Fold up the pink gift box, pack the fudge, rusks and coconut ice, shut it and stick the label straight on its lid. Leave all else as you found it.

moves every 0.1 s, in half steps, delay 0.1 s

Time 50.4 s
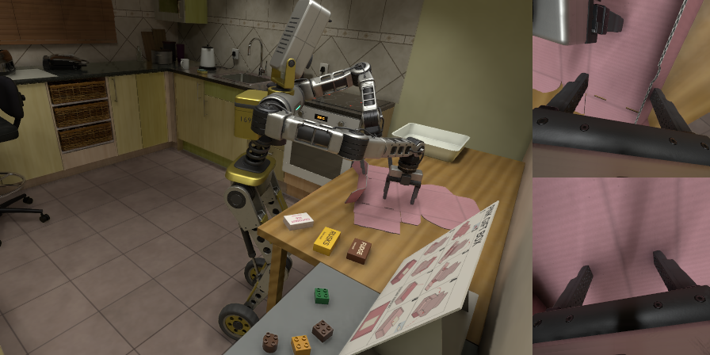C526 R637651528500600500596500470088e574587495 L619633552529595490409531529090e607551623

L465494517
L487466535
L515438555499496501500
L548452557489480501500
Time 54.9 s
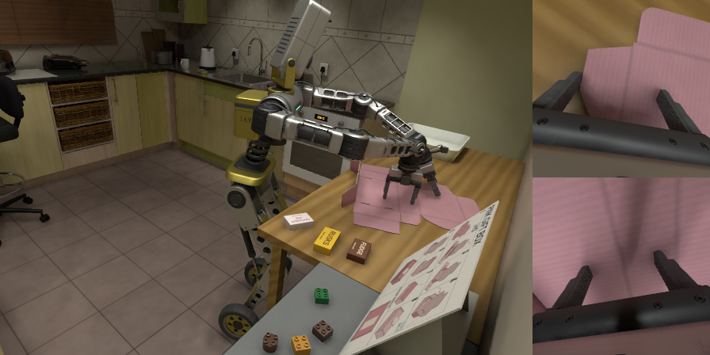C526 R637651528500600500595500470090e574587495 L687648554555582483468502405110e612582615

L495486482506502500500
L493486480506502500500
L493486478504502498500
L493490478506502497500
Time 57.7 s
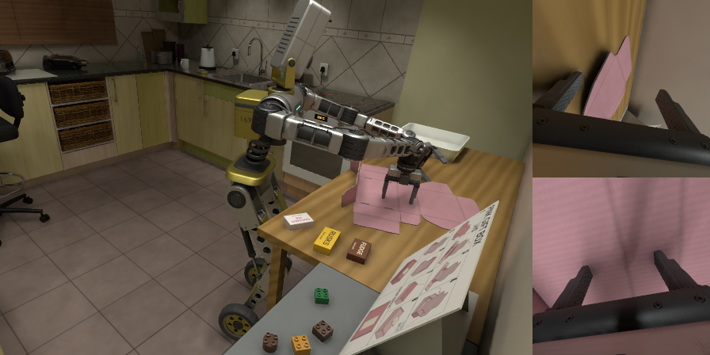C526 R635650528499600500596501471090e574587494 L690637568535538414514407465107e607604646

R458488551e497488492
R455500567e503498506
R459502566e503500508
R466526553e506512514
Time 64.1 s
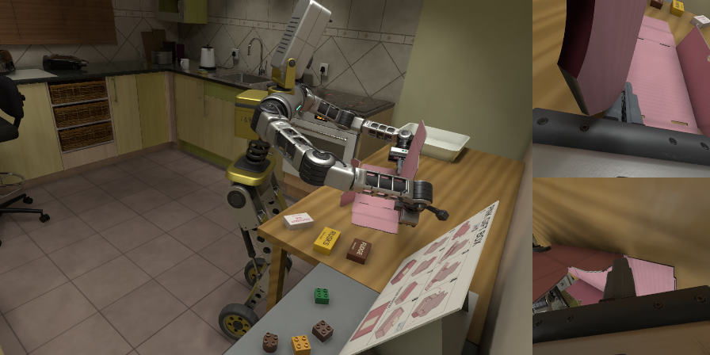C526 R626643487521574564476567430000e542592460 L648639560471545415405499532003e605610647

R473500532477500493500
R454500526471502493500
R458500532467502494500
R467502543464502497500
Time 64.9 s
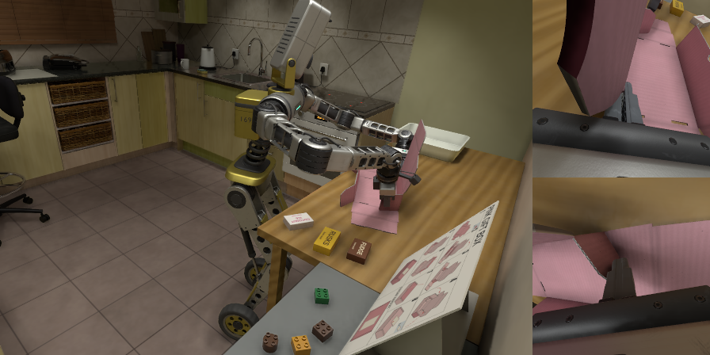C526 R617643505528593522476530408000e538583457 L648639560471545415405500532003e605610647

R503500544477506498500
R512500546
R519502544497500500500
R529502540
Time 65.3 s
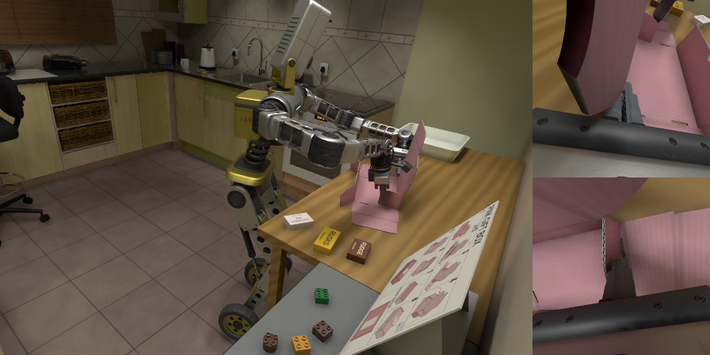C526 R618643515530595508473517405000e547580462 L648639560471545415405500532003e605610647

R536500535
R538500527
R538500518
R524500509
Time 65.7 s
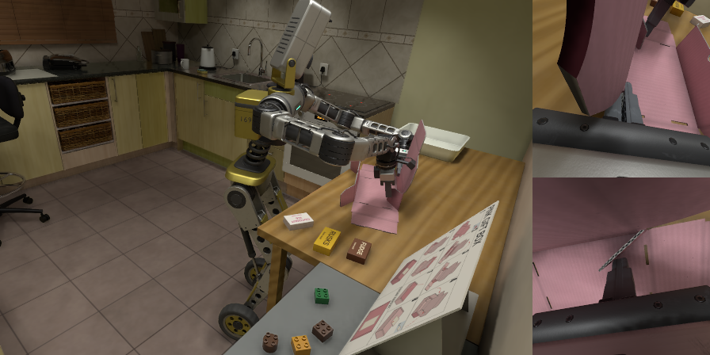C526 R625643522530595508473516405000e555581468 L648639560471545415405499532003e605610647

R503500500501500501500
R461500478499502507500e479488478
R426500457495502514500
R412500442494502519500
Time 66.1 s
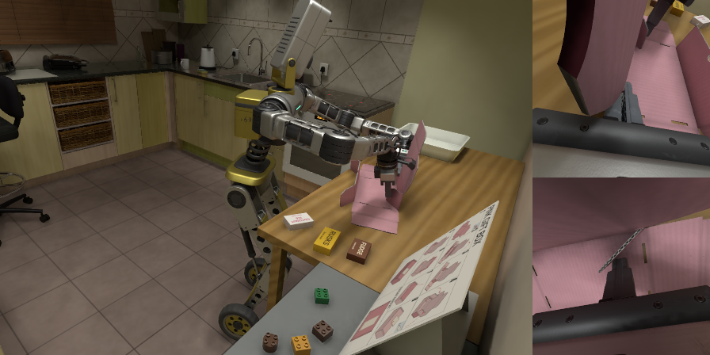C526 R621643519526596507472515405000e556580469 L648639560471545415405499532003e605610647

R412502436495502520500
R416502432495500520500
R418502430495500520500
R417504437495502520500e438492470
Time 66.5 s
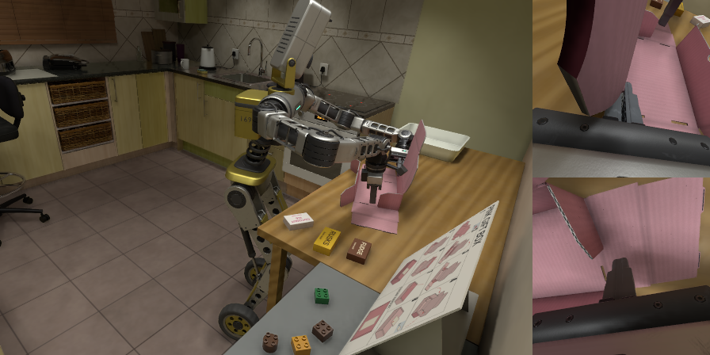C526 R603643505513599503470507405000e543578459 L648639560471545415405500532003e605609647

R416508450495502520500e445494477
R410506486495500514500e450498481
R406504523498500509500e458500486
R412502552e473502491
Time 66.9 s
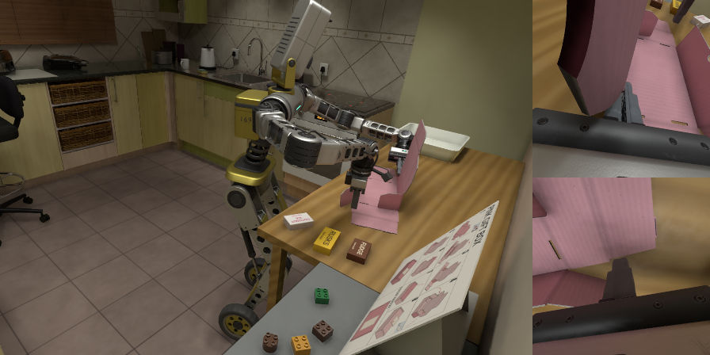C526 R584644499501600500469500405000e530577454 L648639560471545415405499532003e605610647

R431502567e504502501
R483500572e549498518
R531500569
R533502544
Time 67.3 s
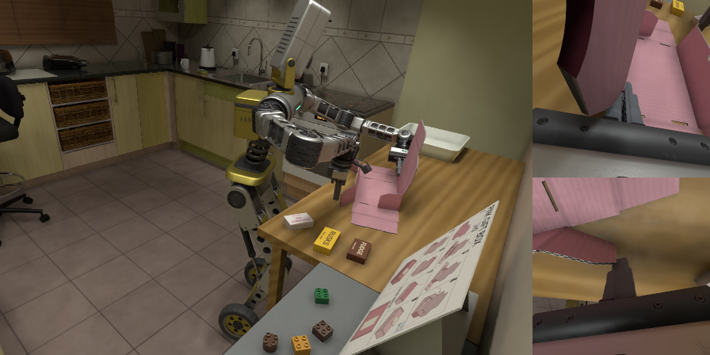C526 R574645513500600500468500405000e531577454 L648639560471545415405500532003e605610647

R515498516
hold
hold
hold
hold
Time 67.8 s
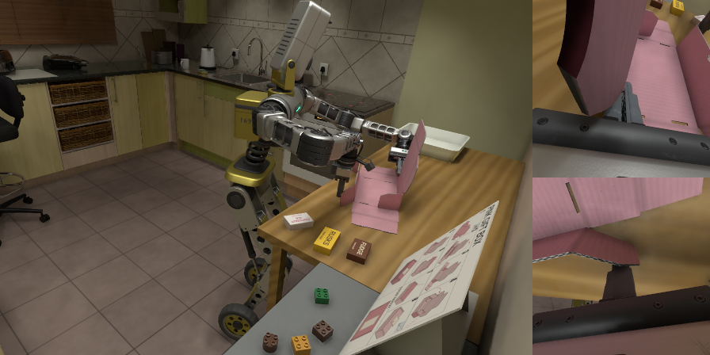C526 R577644517500600500468500405000e539577457 L648639560471545415405500532003e605610648

R513502477
R529500456
R542500454
R551500465
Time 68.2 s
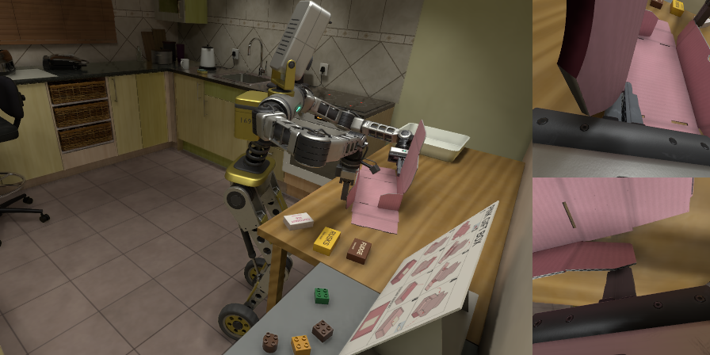C526 R583644510500600500468500405000e536578456 L648639560471545415405500532003e605610648

R558502478
R562502489
R562500503
R560500514
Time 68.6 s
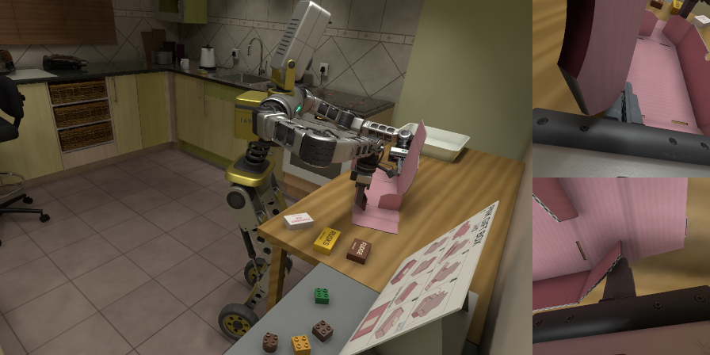C526 R594644507499600500468500405000e540578458 L648639560472545415405500532003e605610648

R555504529e550496532
R548508539
R538510548
R525512553
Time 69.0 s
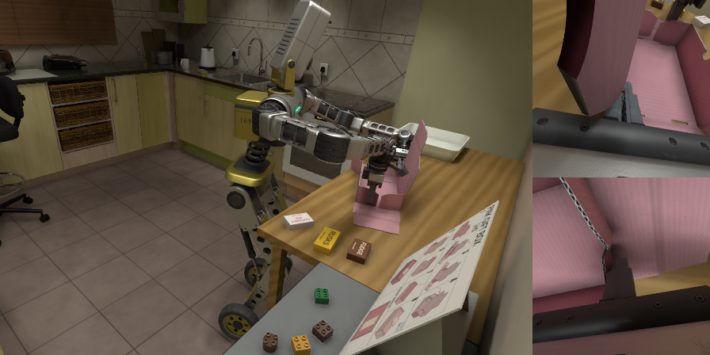C526 R605645514499600500468500405000e551578465 L649639560472545415405500531003e605610648

R511508559
R497504560
R480502558
R473502551e515494516
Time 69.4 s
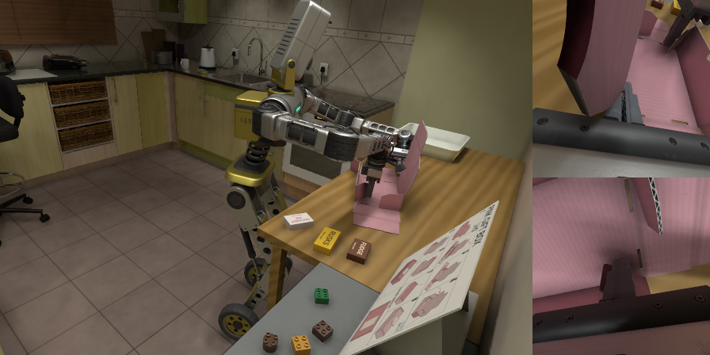C526 R606647526500600500468500405000e559579472 L649639560472545415405500531003e605610648

R480500531
R498494514
R523468532
R543438550
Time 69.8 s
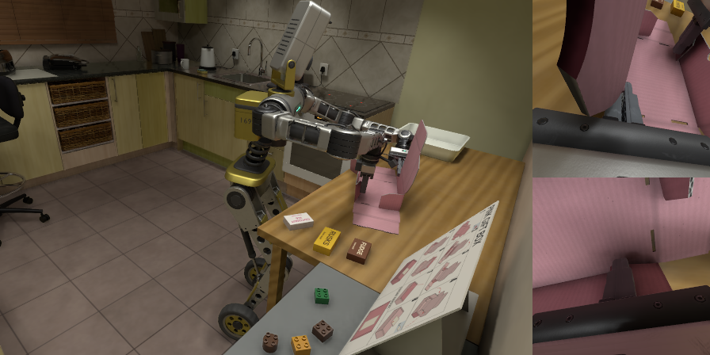C526 R604646533500600500468500405000e562578475 L649639560472545415405500532003e605610648

R546412526
R536402481
R521424433508500497500
R507456401520500493500e434496424
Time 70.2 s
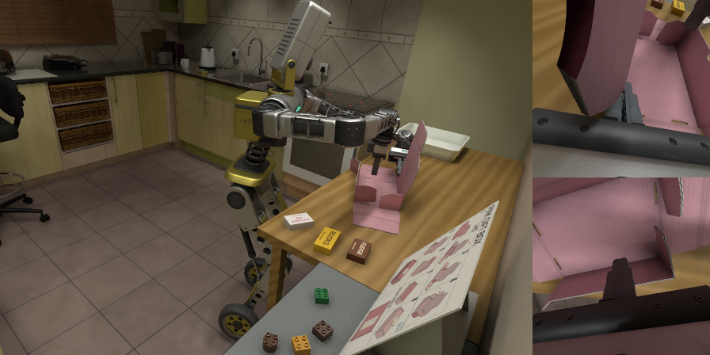C526 R612627535500600501468501405000e566571481 L649639560472545415405500532003e605610648

R496482383528500490500e407512406
R492498379535500489500
R486506379538500488500
R482510380538500488500
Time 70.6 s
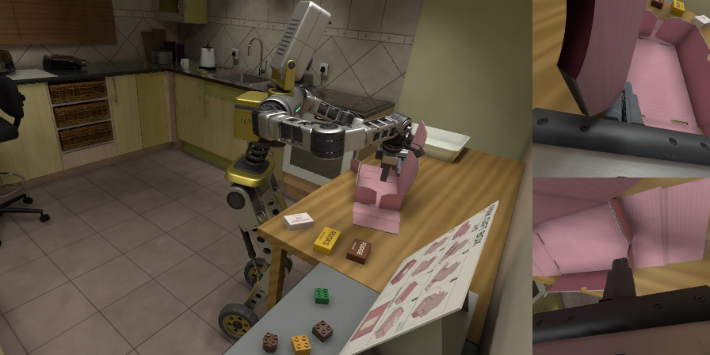C526 R611623509508597524469525408000e548574463 L649639560472545415405500532003e605611648

R474516384538500488500
R467522385538500486500e408532467
R461526386538500486500e423526478
R464524394535500489500e446520488
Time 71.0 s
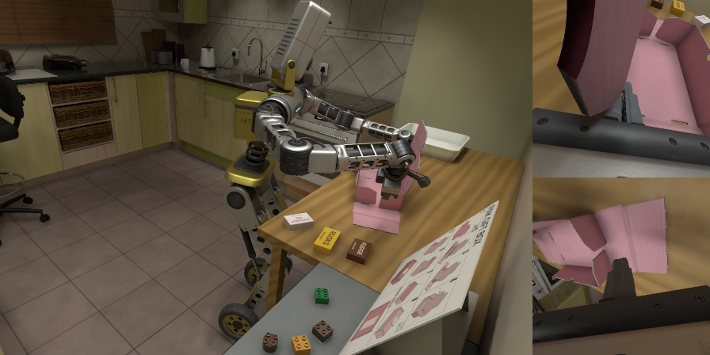C526 R605627484517585550473553420000e526582452 L649639560472545415405500532003e605610648

R479514434521500492500
hold
R501500501500498500500
hold
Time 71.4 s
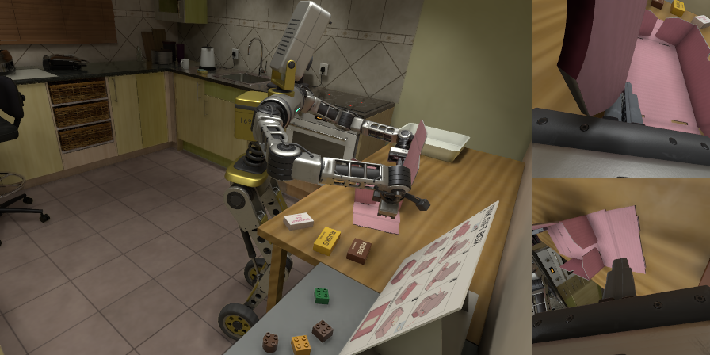C526 R601629472521576561476565428000e518585451 L649639560472545415405500531003e605611648

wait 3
R501502501
hold
R501502501
hold
hold
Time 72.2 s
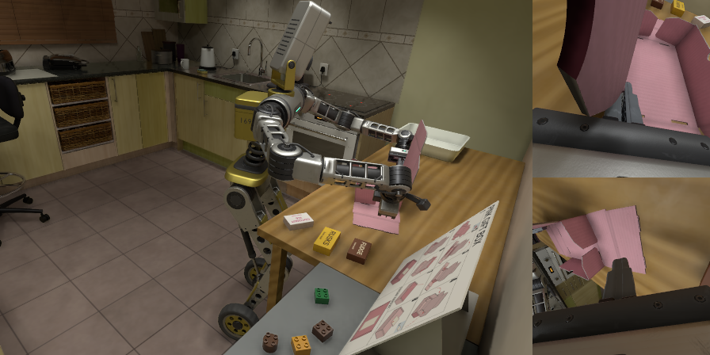C526 R601629472521577561476564427000e519585451 L649639560472545415405500531003e605611648

hold
R501526493503500500500 L502496504493500502500
R502552489507498498500 L503488508486500503500
R503568497510498498500 L505478510482500505500
R506566514508500497500 L503478508482500505500
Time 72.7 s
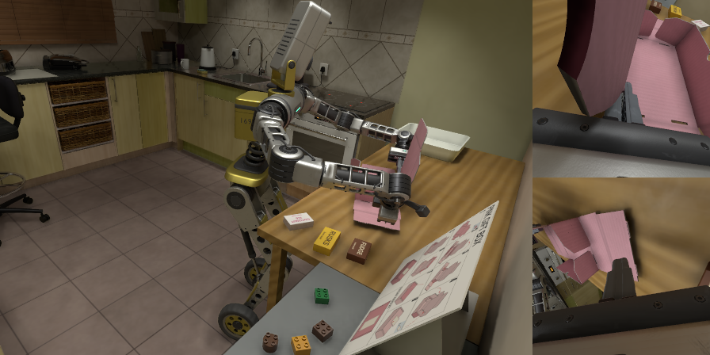C526 R601635471520575563477566429000e520587451 L649638561471541413405500531003e604612648

R513550539506502497500 L503486506
R521530560504500498500
R523510570
R523498570501500499500e516498504
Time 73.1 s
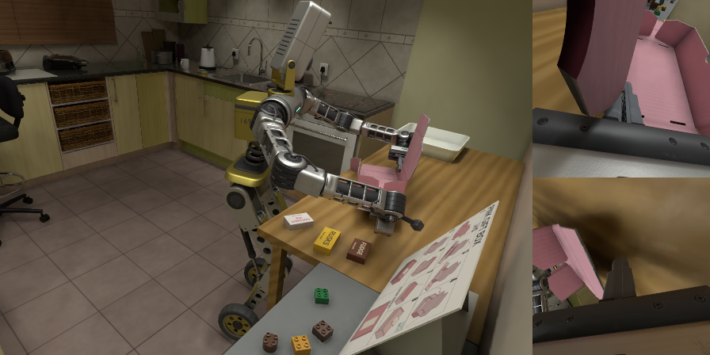C526 R604646479522571567478570432000e522593452 L649635562470533411405500532003e604612648

R520484564504502498500
R518478560508500497500 L499502499
R516480547511500497500 L497510494506500497500
R511484532511500497500 L497518489513500495500
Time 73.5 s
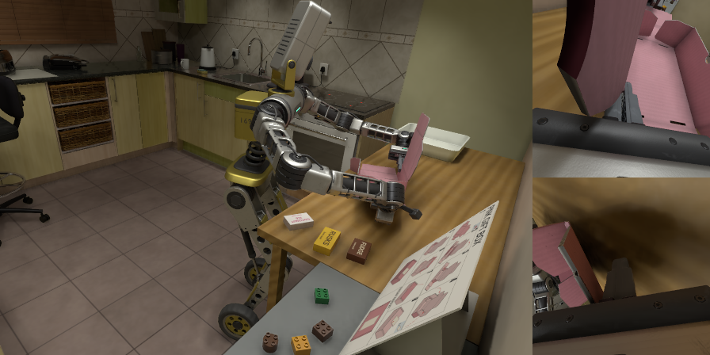C526 R609644493523569569479573435000e525593453 L649635562470533411405500532003e604612648

R508486524513500495500 L495518487514500494500
R507486520515500495536 L495520487514500494500
R503478508517500494500 L497518492511500494500
R501470499520500493540
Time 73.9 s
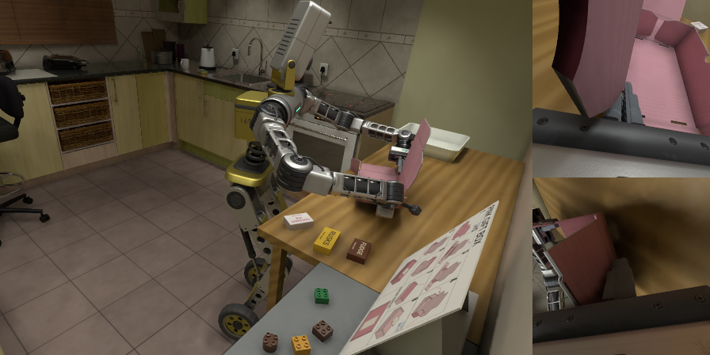C526 R611640499525561575481579442005e526594454 L649638560471543414405499531003e604611648

R501464501522500493527
R505460510524500492531
R505464521517500494500
R510472531507500498500
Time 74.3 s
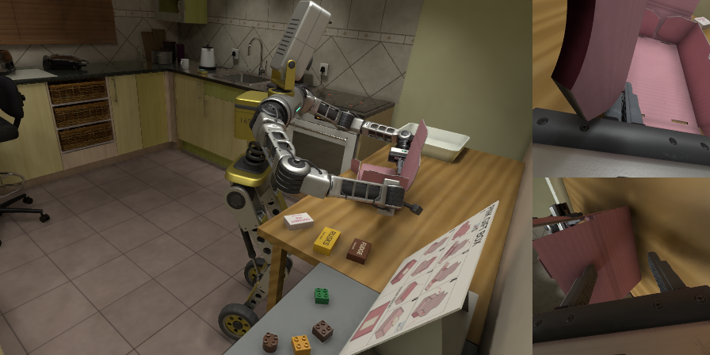C526 R611633500528547584486589456076e525596454 L649639560472544415405499531003e605611647

R516486547497500503500e521488503
R521498560487500505500
R516508550476500505500
R510512531471500506500
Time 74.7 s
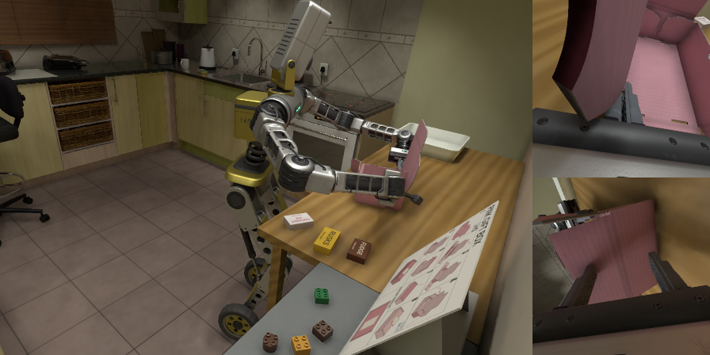C526 R614629509528548583485588455076e528594454 L648639560472545415405499531003e605611647

R508512521466500507500
R508514521465500506500
R509514519461502505500
R508516512453504503496
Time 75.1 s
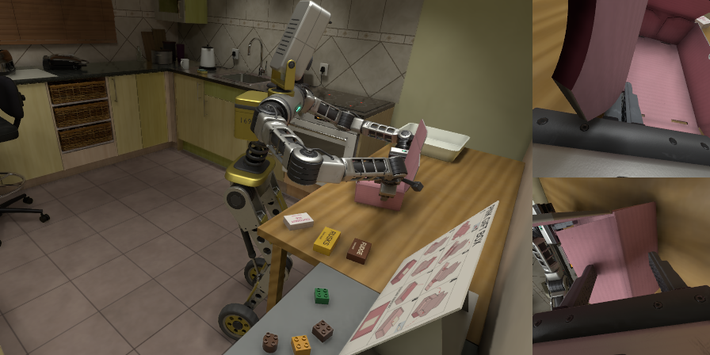C526 R616632515525568569481574435076e534589455 L648639560471545415405499532003e605611647

R508516510449504502500e537454515
R507518507450504501496e542454519 Le499498501
R507518504450506501500
R506518500449510499496
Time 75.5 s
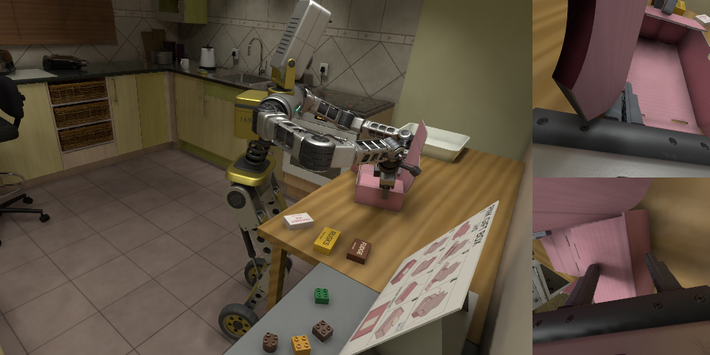C526 R618634517526588541478546414068e541580459 L648639560472546416405500531003e605610647

R506518500449510499500
R507520498448510498497
R507528495446514491500
R507536493448516482493e553484551
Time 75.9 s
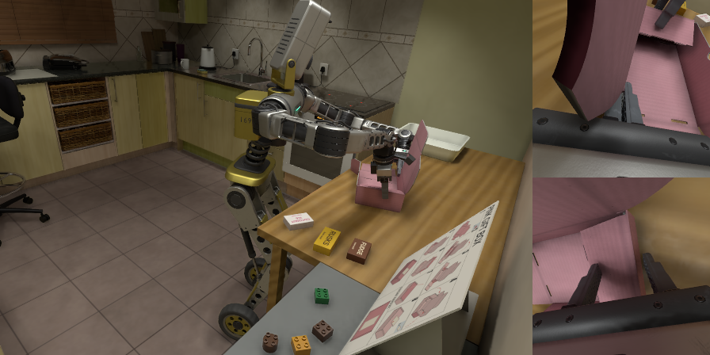C526 R619638517529596503472512405061e552573466 L648639560472547416405499531003e605610647

R504538490459514479500
R499534489475508480495
R497526489488504486500
R497522492497500497492
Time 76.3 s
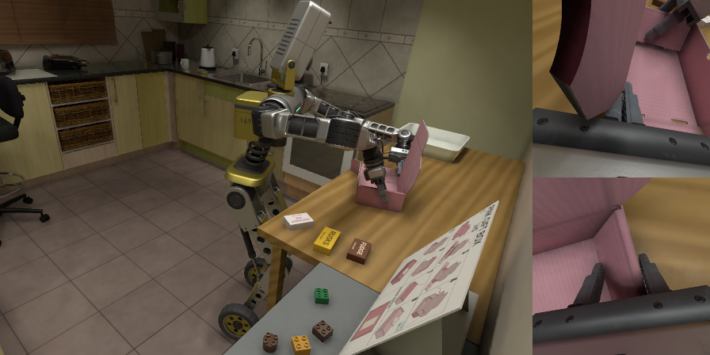C526 R619645515541587472463488408049e560572474 L649639560472546416405499531003e605611648

R498512493499500501495
R498508496501500501497
R497504494503500500495
R497502492507496498490
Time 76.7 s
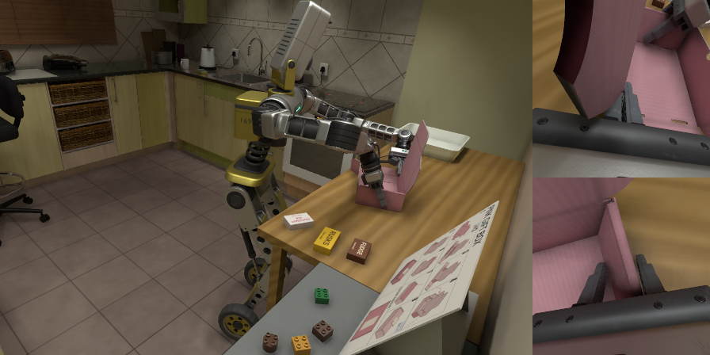C526 R619647514543586471463488408040e559573473 L649639560472546416405499531003e605611648

R498502493514492497489
R498502493518490495490
R498502496511492497490
R500502494503498500485
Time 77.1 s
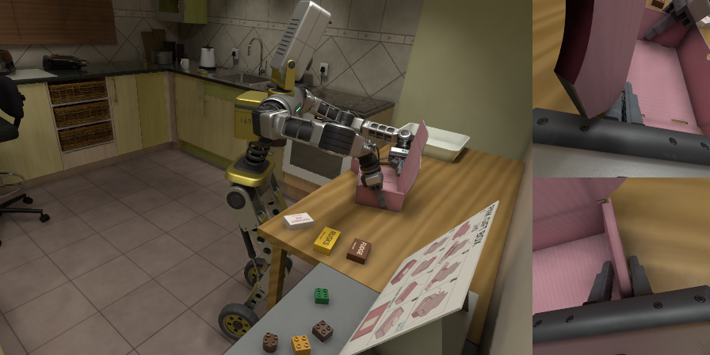C526 R619647513548586484469500405020e553575467 L648639560472545415405499531003e605611648

hold
R498502496499500501492
R500502497497500503493
R501502499497500503495
